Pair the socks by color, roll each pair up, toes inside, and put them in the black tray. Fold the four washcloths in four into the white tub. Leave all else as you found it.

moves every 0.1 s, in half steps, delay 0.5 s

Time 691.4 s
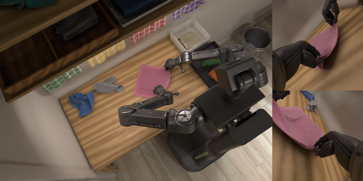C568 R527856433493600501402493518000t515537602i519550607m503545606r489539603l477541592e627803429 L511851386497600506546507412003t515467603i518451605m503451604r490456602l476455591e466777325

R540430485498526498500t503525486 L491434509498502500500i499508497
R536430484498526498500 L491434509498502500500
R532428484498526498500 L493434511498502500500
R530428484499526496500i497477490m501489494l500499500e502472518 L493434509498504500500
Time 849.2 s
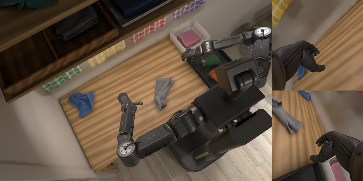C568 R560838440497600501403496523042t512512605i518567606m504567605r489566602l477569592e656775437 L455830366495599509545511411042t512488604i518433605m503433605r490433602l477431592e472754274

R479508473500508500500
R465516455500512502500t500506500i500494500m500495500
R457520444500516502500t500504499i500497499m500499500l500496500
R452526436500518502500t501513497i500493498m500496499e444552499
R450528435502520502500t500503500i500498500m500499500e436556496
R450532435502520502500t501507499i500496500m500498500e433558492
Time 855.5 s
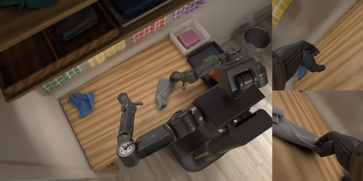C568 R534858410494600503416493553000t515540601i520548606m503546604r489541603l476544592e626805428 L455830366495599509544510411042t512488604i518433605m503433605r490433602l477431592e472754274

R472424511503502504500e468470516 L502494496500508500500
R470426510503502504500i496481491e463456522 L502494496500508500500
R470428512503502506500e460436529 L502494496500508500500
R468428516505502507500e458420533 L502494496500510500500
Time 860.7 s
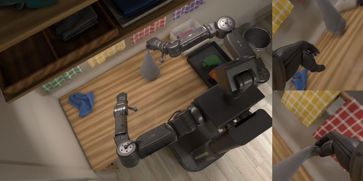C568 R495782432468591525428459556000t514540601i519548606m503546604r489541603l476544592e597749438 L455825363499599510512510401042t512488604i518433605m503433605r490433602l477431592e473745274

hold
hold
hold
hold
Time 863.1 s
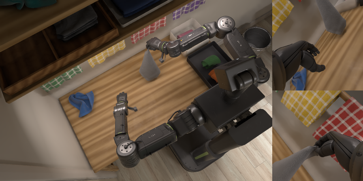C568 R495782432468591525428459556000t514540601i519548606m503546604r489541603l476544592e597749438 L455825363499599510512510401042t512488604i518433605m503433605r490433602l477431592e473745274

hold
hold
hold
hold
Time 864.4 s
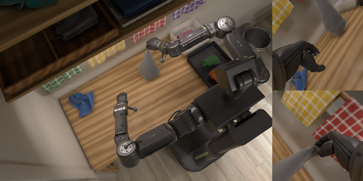C568 R495782432468591525428459556000t514540601i519548606m503546604r489541603l476544592e597749438 L455825363499599510512510401042t512488604i518433605m503433605r490433602l477431592e473745274

R468502516500472502500
R474502513500472502500
R478504511500472500500 L504498499
R485504508500472500500
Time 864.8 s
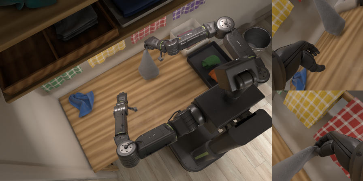C568 R491782434467592523424460551000t514540601i519548606m503546604r489541603l476544592e596749438 L455825363499599510512510401042t512488604i518433605m503433605r490433602l477431592e473745274

R489504507500472500500
R491506505500472502500e500496500
R495506505500472502500e498494500
R498508504500472502500
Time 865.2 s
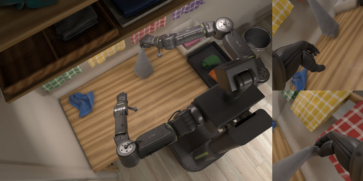C568 R485783436463591517417460538000t514540601i519548606m503546604r489541603l476544592e595751437 L455825363499599510512510401042t512488604i518433605m503433605r490433602l477431592e473745274

R500508504500472500500
R502510502500472500500t504523486
R502510500500472500500
R508516497500478500500
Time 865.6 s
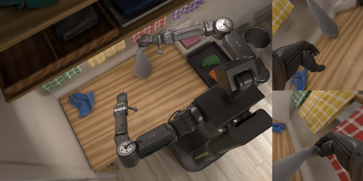C568 R482784437461592510411460523000t513540601i519547606m503546604r489541603l476544592e595751437 L455825363499599510512510401042t512488604i518433605m503433605r490433602l477431592e473745274

R515522492500486500500
R526534483500492498500
R537544474500494498500e523512511
R546552471500496496500e531510512
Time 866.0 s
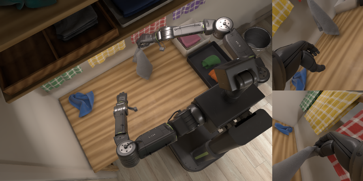C568 R482786438460592503409460508000t513540601i519547606m503546604r489541603l476544592e595750437 L455825363499599510512510401042t512488604i518433605m503433605r490433602l477431592e473745274

R552554468499496496500
R550554470499500496500
R548550472499504494500
R546548473499510492500
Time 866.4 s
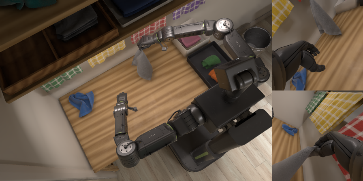C568 R484791436461592500408461499000t513540601i519547605m503546604r489541603l476544592e597753438 L455825363499599510512510401042t512488604i518433605m503433605r490433602l477431592e473745274

R545544475499512492500
R545544477499514494500
R543542479499512494500
R532530486
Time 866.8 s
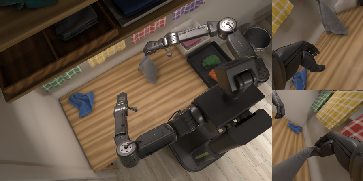C568 R492800431463593499407463499000t513540601i519547605m503546604r489541603l476544592e603755441 L455825363499599510512510401042t512488604i518433605m503433605r490433602l477431592e473745274

R517514492500504498500
hold
hold
hold
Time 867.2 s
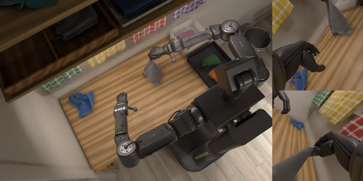C568 R500809428467594501406467506000t513540601i519547606m503546604r489541603l476544592e608762442 L455825363499599510512510401042t512488604i518433605m503433605r490433602l477431592e473745274

R504498499
hold
hold
R517514492498504498500
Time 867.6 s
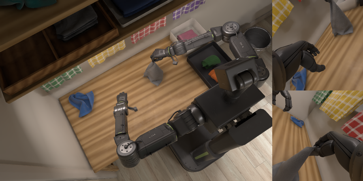C568 R503811426468595502406468508000t513540601i519547606m503546604r489541603l476544592e611766442 L455825363499599510512510401042t512488604i518433605m503433605r490433602l477431592e473745274

R532530486499510494500
R545540479499512494500
R549542478499514494500e524528499
R549544480499514494500e521530497
R547544480499514492500
R547544480499514492500
R547542480499514494500
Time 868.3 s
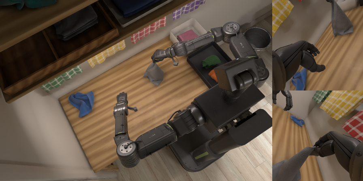C568 R505814425470595503405470511000t513540601i519547606m503546604r489541603l476544592e612768442 L455825363499599510512510401042t512488604i518433605m503433605r490433602l477431592e473745274

R549544478499516496500
R549544478499518496500
R549544480499520496500
R549544480499520496500
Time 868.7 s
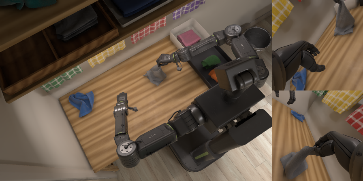C568 R512820423473596504405473518000t513540601i519547606m503546604r489541603l476544592e617774442 L455825363499599510512510401042t512488604i518433605m503433605r490433602l477431592e473745274

R549546480499520496500
R549546480499520496500
R549544480499520496500e518532486
R549542480499520496500
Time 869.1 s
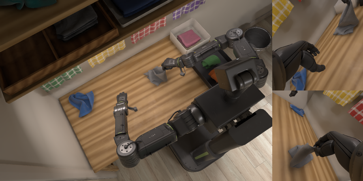C568 R521829419478597506407477528000t513540601i519547606m503546604r489541603l476544592e622781441 L455825363499599510512510401042t512488604i518433605m503433605r490433602l477431592e473745274

R551540480499520496500
R551538480499520496500
R553538478500520498500t503523486
R553536476500520498500l501499500
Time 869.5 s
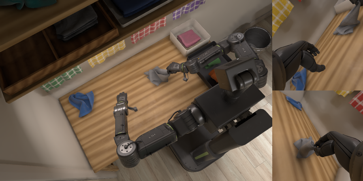C568 R529837416481598508410479539000t514540601i519547606m503546604r489541603l476544592e626788438 L455825363499599510512510401042t512488604i518433605m503433605r490433602l477431592e473746274

R554534474502518500500
R556532475502516500500e529526479
R556532475502516502500e531522480
R556530475502516502500
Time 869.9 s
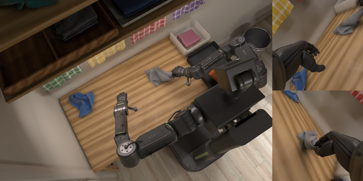C568 R538845413484598509416482550000t514540601i519547606m503546604r489541603l476544592e630794435 L455825363499599510512510401042t512488604i518433605m503433605r490433602l477431592e473746274

R554526474502514502500
R549522476502512502500e536526472
R541518481502510502500e534526470
R532514486502508500500e530524471
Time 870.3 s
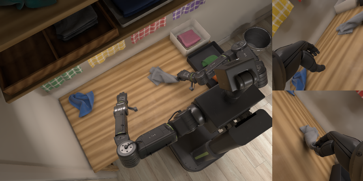C568 R547851409485598511422482559000t514540601i519548606m503546604r489541603l477543592e635800431 L455825363499599510512510401042t512488604i518433605m503433605r490433602l477431592e473746274

R521506493
R511502495
R504500499500502500500
hold
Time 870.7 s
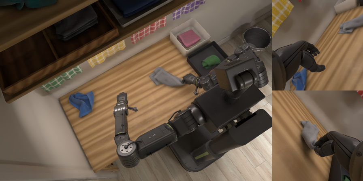C568 R556856405485598513427480566000t514540601i519548606m503546604r489541603l477543592e641803427 L455825363499599510512510401042t512488604i518433605m503433605r490433602l477431592e473746274

hold
hold
hold
L515502512500498500500
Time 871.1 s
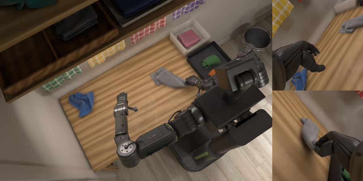C568 R560858403485598515430479568000t514540601i519548606m503546604r489541603l477543592e645806424 L455825363499599510512510401042t512488604i518433605m503433605r490433602l477431592e473746274

L527506526498494500500
L541510543496488498500
L550514555494484499500
L557514563496482500500
L559516564496480500500
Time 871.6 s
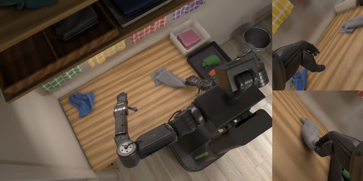C568 R560858403486598515430479568000t514540601i519548606m503546604r489541603l477543592e645807424 L455825363499599510512510401042t512488604i518433605m503433605r490433602l477431592e473746274

L559516564496480500500
L559518564496480498500
L559518564496480498500
L561520564496482500500e517618573
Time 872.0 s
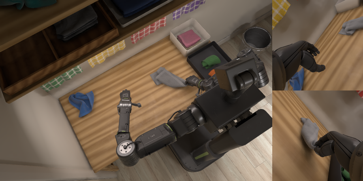C568 R560858403486598515430479568000t514540601i519548606m503546604r489541603l477543592e645807424 L461827370500600508517508402042t512488604i518433605m503433605r490433602l477431592e471754276

L561524564494482499500e522610579
L561526562494482499500
L559526562494482497500
L559528560494482497500
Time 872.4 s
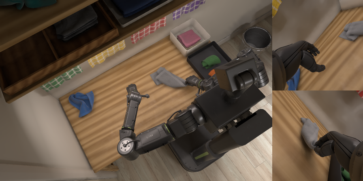C568 R560858403486598515430479568000t514540601i519548606m503546604r489541603l477543592e645807424 L470830381500600505529505404042t512488604i518433605m503433605r490433602l477431592e469773283

L559530560496482498500e536562587
L559532560496482500500e527542588
L559534560496482500500e519522589
L557534558494482499500e515508591
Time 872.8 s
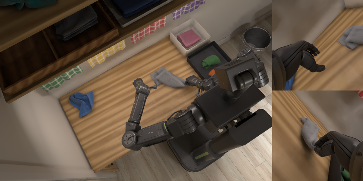C568 R560858403486598515430479568000t514540601i519548606m503546604r489541603l477543592e645807424 L480835392501600502540501408042t512488604i518433605m503433605r490433602l477431592e472792296

L558536556494482497500e513496592
L556538555494482497500e508482594
L550538551496482498500e507474590
L545534544496484500500e510474582
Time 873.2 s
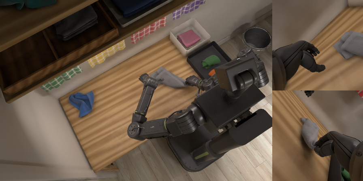C568 R560858403486598515430479568000t514540601i519548606m503546604r489541603l477543592e645807424 L490840403503600499550497413042t512488604i518433605m503433605r490433602l477431592e478804311

L536528535498488500500e512482564
L527522526498490500500e514490548
L516522514e510494530
L507522505e504494515
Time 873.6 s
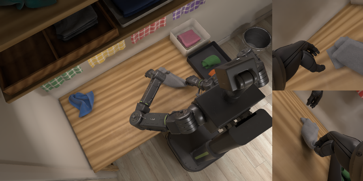C568 R560858403485598515430479568000t514540601i519548606m503546604r489541603l477543592e645807424 L500847414504600495559493419042t512488604i518433605m503433605r490433602l477431592e480804327

L502516500
hold
hold
hold
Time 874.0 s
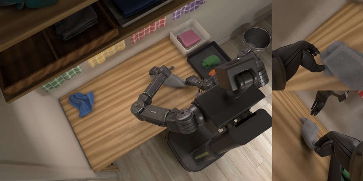C568 R560858403485598515430479568000t514540601i519548606m503546604r489541603l477543592e645807424 L506852421505600494565492425042t512488604i518433605m503433605r490433602l477431592e482800340

hold
hold
hold
L499498496
